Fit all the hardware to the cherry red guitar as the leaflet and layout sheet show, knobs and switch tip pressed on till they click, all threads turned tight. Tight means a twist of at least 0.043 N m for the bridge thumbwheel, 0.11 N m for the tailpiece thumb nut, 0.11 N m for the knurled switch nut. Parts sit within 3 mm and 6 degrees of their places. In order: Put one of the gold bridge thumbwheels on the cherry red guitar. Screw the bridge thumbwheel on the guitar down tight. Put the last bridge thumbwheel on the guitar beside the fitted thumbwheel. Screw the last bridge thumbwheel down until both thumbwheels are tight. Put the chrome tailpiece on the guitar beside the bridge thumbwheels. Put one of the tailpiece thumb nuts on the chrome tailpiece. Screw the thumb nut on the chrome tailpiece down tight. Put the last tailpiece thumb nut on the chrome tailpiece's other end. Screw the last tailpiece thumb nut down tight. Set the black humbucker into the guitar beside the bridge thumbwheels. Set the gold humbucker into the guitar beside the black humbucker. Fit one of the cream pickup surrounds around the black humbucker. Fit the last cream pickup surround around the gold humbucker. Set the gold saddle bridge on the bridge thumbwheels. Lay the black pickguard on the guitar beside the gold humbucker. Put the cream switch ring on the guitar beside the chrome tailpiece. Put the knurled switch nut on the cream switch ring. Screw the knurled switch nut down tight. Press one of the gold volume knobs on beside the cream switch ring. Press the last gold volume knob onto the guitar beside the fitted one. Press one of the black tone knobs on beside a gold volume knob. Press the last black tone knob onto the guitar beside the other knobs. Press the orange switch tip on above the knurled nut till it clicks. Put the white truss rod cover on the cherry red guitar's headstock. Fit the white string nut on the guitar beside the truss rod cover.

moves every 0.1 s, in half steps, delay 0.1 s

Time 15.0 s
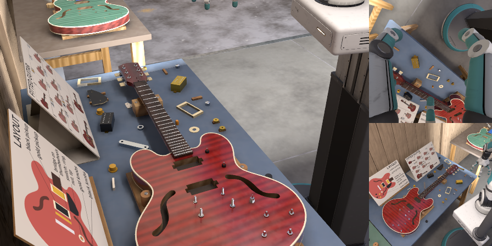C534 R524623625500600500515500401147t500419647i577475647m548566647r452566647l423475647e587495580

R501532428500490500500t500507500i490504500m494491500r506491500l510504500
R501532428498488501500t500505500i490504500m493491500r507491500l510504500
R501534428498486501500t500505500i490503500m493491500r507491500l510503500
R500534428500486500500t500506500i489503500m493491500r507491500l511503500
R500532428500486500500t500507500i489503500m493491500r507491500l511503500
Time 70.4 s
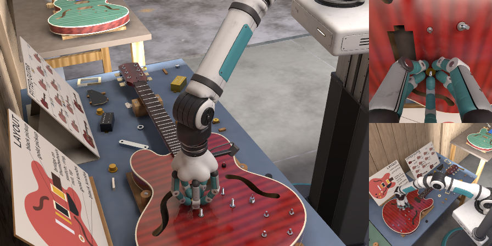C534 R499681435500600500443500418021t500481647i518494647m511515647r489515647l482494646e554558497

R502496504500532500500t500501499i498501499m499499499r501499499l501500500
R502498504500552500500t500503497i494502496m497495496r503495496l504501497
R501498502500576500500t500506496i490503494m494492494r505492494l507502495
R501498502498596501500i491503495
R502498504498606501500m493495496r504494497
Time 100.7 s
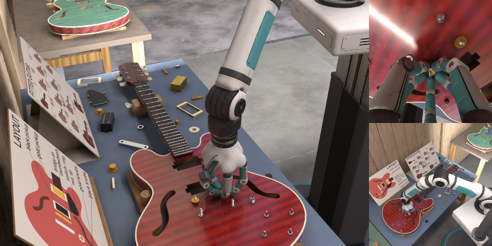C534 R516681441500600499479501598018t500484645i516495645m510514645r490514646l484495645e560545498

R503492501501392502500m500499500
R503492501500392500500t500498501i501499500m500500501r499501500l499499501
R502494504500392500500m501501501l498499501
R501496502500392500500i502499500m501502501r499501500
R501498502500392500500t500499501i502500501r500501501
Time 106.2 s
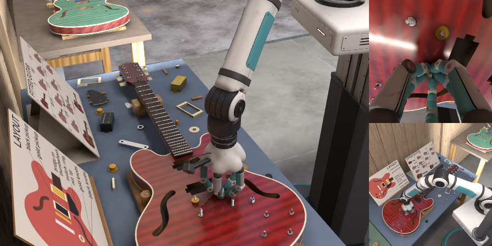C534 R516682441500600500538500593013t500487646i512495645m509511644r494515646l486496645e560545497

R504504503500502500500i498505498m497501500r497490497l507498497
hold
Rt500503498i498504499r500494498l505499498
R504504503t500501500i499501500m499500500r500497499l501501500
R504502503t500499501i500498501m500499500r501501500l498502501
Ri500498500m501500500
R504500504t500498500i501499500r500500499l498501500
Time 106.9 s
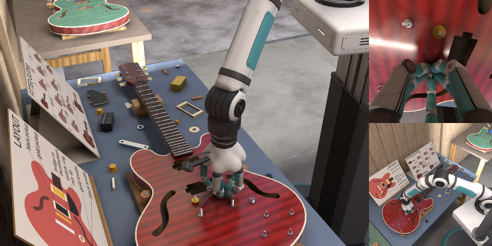C534 R516681441500600500540500591014t500487646i513495646m509512645r493515646l486494645e560545497

R504490504m501501500r499500500l497500500
R502478504t500498500i502499500r499501500
R499472503500488500500t500498500r499501500
R496472502500474500500t500497500i503499500m501501500r498500500
R496476500500448500500i503500501m501502501r498499501l499500501
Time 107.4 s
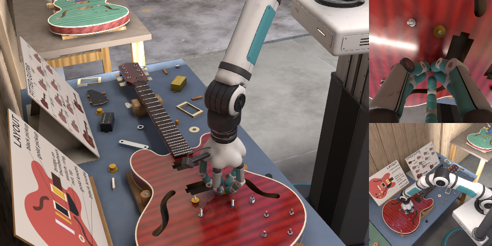C534 R516677441500600500535500594018t500484646i515494646m510513645r492516646l484495645e560543498

R490478498501422502500r497499501
R487482497501406502500t500499501l499500501
R487486496500400500500
R485488496500396500500i501500500
R482490496500394500500
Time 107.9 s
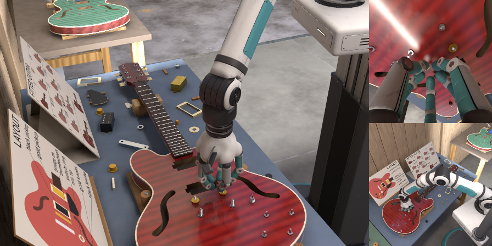C534 R512673440500600500460500592021t500481647i517494646m511514646r489515646l482494646e560541499

R482492496500394500500
R483496497500396500500
R482498496500396500500
R482498496500396500500
R482498496500394500500
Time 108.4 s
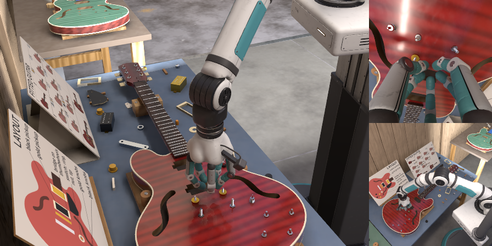C534 R507672438500600500402500519021t500481647i518494646m511514646r489515646l482494646e558544499

R482498496498394501500
R482500496500396500500
R482502496501396502500
R482504496501396502500
R485508496500410500500
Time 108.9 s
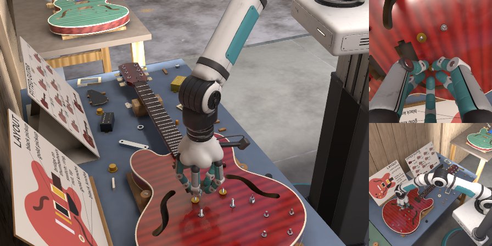C534 R502673436500600500429500430021t500481647i518494646m511514646r489515646l482494646e556549499

R485510496500428500500
R490516498498456501500
R496518500498480501500
R501514502500494500500
R501504502500498500500
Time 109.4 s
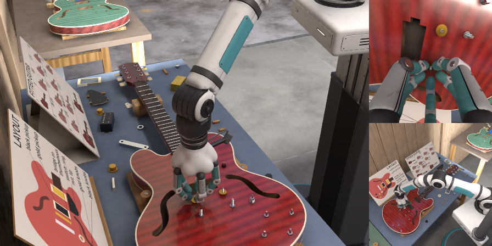C534 R499677435500600500467500405021t500481647i518494646m511514646r489515646l482494646e554555498

hold
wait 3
R504496503
hold
hold
hold
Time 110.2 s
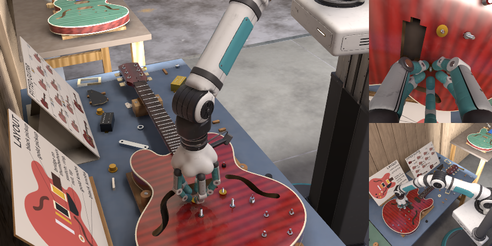C534 R499677435500600500468500405021t500481647i518494646m511514646r489515646l482494646e554555498

R501506502
R501516502
R501520502
R502518504
hold
Rm501501501
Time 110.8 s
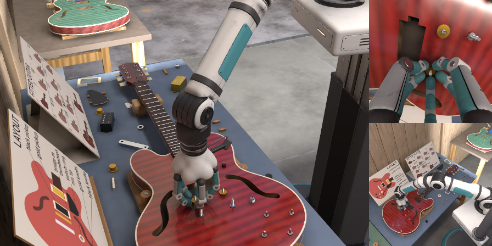C534 R499681435500600500468500405020t500481647i518494646m510514646r489515646l482494646e554558497

R503500501t500499500m501502501
hold
Rt500502500i499500500m500500501r501499500l501500500
R503498501501506502500t500505500i496501500m498497500r503496500l504501500
R503498501501514502500
R503498501500532500500i496501500l504501500
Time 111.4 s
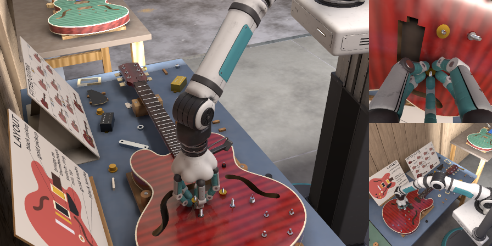C534 R499682435499600500465500406017t500484647i517495647m510513647r490513647l484495647e554559497

R502498504500552500500t500503498i497501498m497497498r502497498l503501498
R502500504500576500500t500506496i493503495m494493495r504494495l507502495
R503500501498598501500r504493495
R501498502498608501500r503492495
R502498504500608500500i496506497m495496496r501492496l506499497
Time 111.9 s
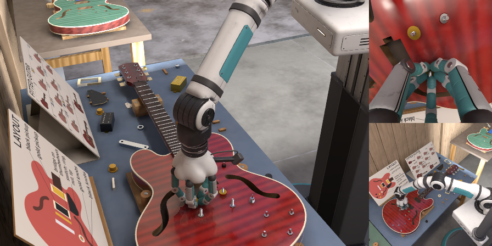C534 R499682434499600500416500446013t500485646i513493645m510510646r493513646l485498645e554559497

R502500504499608498500i497504498m494498497r500493497l506496498
R502502504498610501500i500503499m495499498r498497499l504497499
R504506503500610500500i498501499m497497499r501497499l503500499
R504506503500610500500i497502498m497496498r502497498l504501498
R504506503500610500500
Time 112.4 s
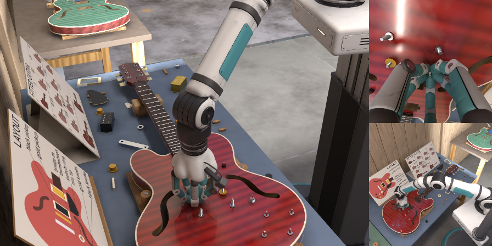C534 R499681435500600500409500542007t500488644i511496643m507509644r493509644l488497644e554558497

R504508503500608500500
R503508501498608501500
R503508501498610501500
R504508503500610500500
R504508503500606500500
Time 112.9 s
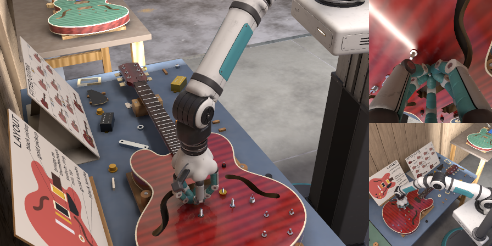C534 R499681435500600500487500599007t500489644i511496643m508508644r495511644l487499644e554559497

R503508501500588500500
R503508501498566501500
R503508501498536501500
hold
R503508501500502500500
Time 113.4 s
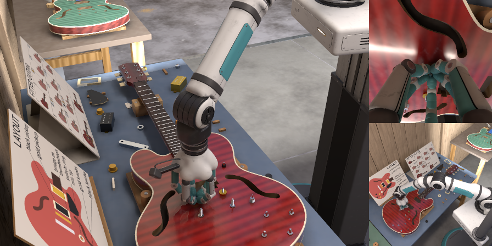C534 R499681435499600500545500589008t500489644i512496643m509508644r495511644l487499644e554559497

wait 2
R503506501m495498498
Rt500495501i503500500m499504499r496500500l499496500
R503504501t500484503i514496503m507514502r489510503l487493503
R502500504t500478503i521493503m512520503r484517503l479490503
R501482506t500480502i520494503m513520503r485518503l479492503
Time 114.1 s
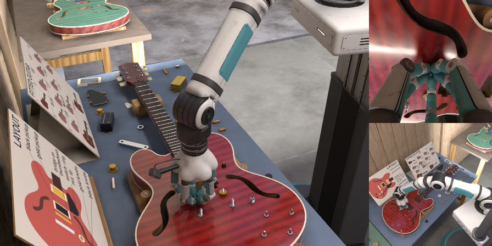C534 R499681434499600500545500589013t500484645i515495644m509510643r493513644l486497644e554559497

R496460513m508512501r491512501l487495501
R479450542r496505500
R459454574500498500500
R442464599
R436476608500496500500
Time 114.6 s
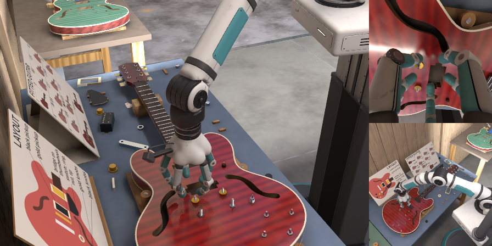C534 R494673442499600500545500590056t500464647i534489647m521529646r479529647l466489647e552550502

R433486612
R433490612502496499500
R434496614
R433498612500496500500
R433502612
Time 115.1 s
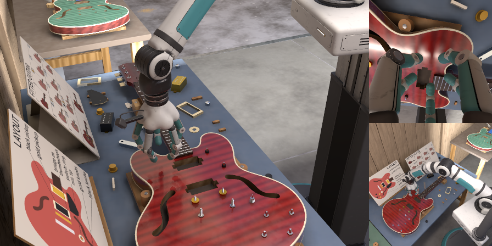C534 R475670471500600500542500591056t500464647i534489647m521529646r479529647l466489647e543544517

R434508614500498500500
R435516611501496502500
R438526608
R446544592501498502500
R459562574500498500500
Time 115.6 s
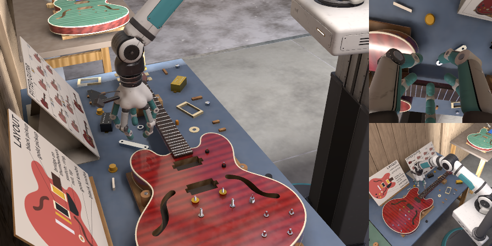C534 R457673500500600500539500592056t500464647i534489647m521529646r479529647l466489647e533549531

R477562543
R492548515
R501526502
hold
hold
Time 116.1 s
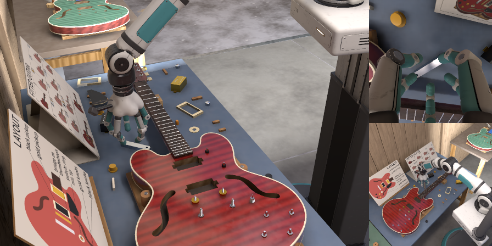C534 R450687510500600500538500592056t500464647i534489647m521529646r479529647l466489647e528562535

hold
hold
R503486501t500501500i498500500m499499500r501499500l501501500
R504472503t500503499i496501499m498498499r502497499l503501499
R502454504t500507498i491503497m495493498r505493497l508503497
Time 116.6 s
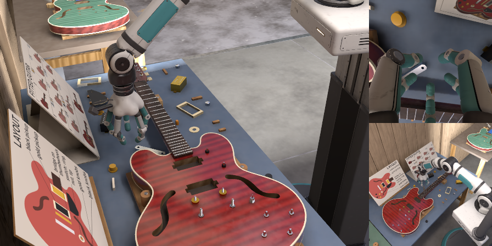C534 R450685510500600500538500592056t500465647i534489647m521529646r479529647l466489647e528561535

R501446502t500501500i499500500m501500500r501500500l501500500
R501452502m501501501r499501501
R503464501t500497501
R504478503
Rt500499500i501500500
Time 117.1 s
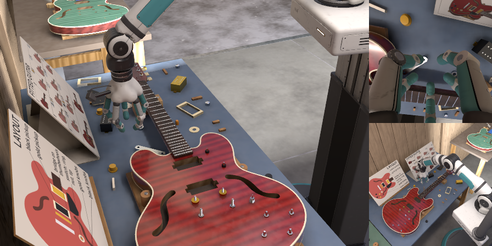C534 R450675510500600500538500592052t500466647i532489647m520528646r480527646l468490646e530553536

Ri501500500
hold
R501498502 B500500501
B503501511
B508504528
B513506545
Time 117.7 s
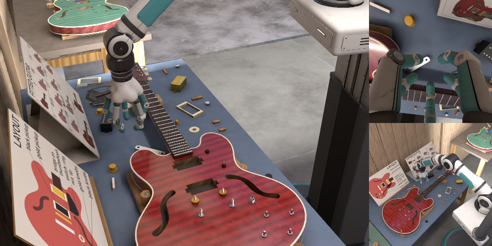C534 R451674506500600500536501593053t500466647i532489647m520528647r480528647l468489646e530552535

B516508555
B517508558
B515507551
B510505537
B505502518
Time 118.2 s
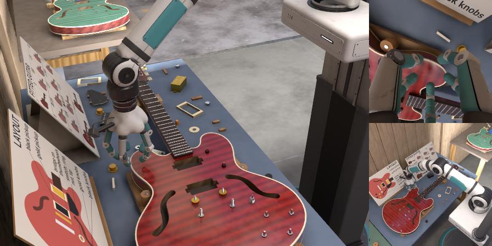C534 R458675468500600500518500598053t500466647i533489647m520528647r480528647l468489646e530553512

R501496506500500500500
hold
hold
R502498499
hold
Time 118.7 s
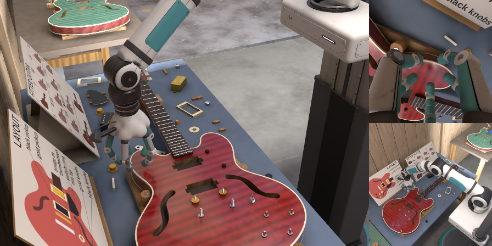C534 R459674465500600500516500599053t500466647i533489647m520528647r480528647l468489646e531553509

hold
hold
R499490516
R497482533500496500500
R494482564499484498500
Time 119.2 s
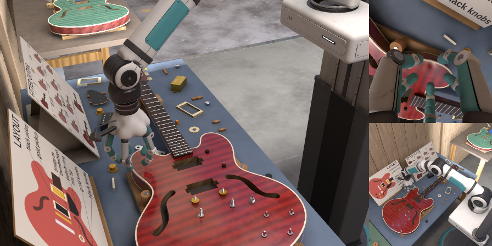C534 R459673467500600500516500599053t500466647i533489647m520528647r480528647l468489646e531552509

R491488589498472496500
R489494611496460497500
R487500621496452497500
R487512621498450496500
R488528614497452495500
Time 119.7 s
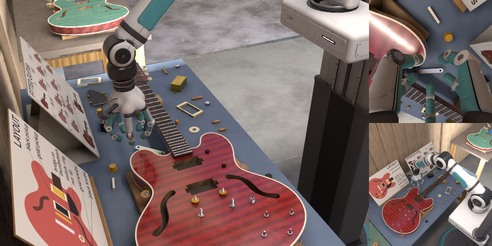C534 R455672493503600498483502599053t500466647i533489647m520528647r480528647l468489646e528545521

R491554588496452496500
R492572560496456497500
R497568530497470499500
R501548511500486500500
R504524503
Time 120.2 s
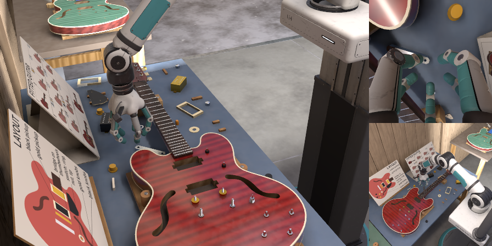C534 R452687510507600497450506586053t500466647i533489647m520528647r480528647l468489646e521554531

R503506501
hold
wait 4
R502500499
hold
hold
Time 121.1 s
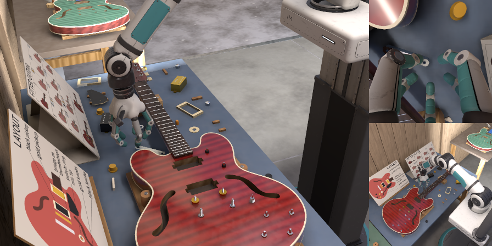C534 R453689509506600498450505586053t500466647i533489647m520528647r480528647l468489646e520556530

hold
R502506504498498501500
R502514504
R501522502
R500524500
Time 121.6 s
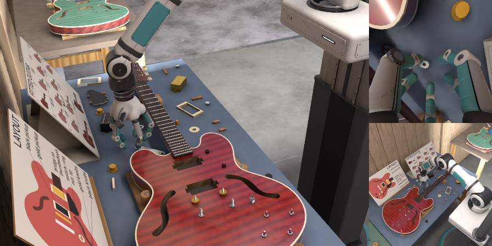C534 R453692510506600497449506586053t500466647i533489647m520528647r480528647l468489646e520558530

R503524501
R503518501
hold
hold
hold
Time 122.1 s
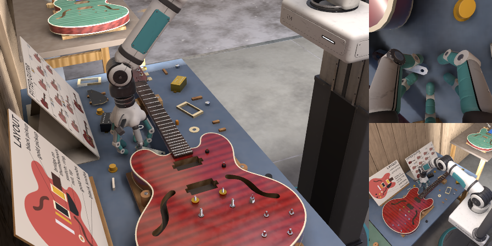C534 R453696509506600497449506586053t500466647i533489647m520528647r480528647l468489646e519562530

R501498502t500503500i497501500m498497500r502497500l503501500
R499498503t500507500i493502500m496495500r504495500l506502500
R497498504t500510500i490503500m494492500r506492500l509503500
R497498504t500502499i497501499m498498499r502498499l502501499
R496498502t500505498i492503497m495493497r505493497l508503497
R494498501t500508496i488504494m493490494r508490494l512504494
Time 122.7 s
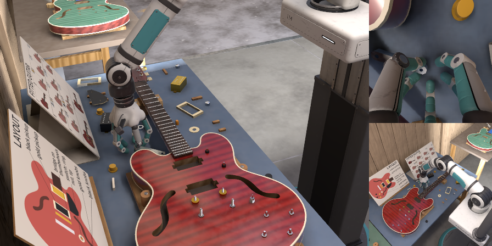C534 R452696510506600497449506586038t500473647i525492647m516522647r484522647l474492647e519563530

R486498503t500511496i486505494m491488494r509488494l515504494
R478498505t500507497i491503496m494492496r506492496l510502496
R471500505t500504499i497501499m498497499r502497499
R469500505t500503499l506498498
R469500505t500504499i499500500m499499500r501499500l507498498
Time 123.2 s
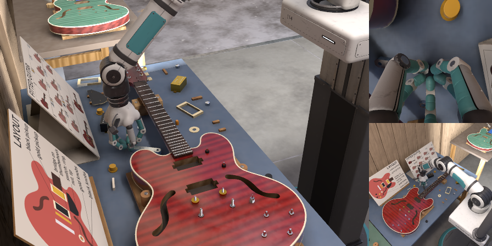C534 R447696510506600497449506586016t500480643i513496641m508511640r492511641l482498643e518567531

R471500505t500504498i499500499r501499499l507498497
R478500505
R484500504
hold
hold
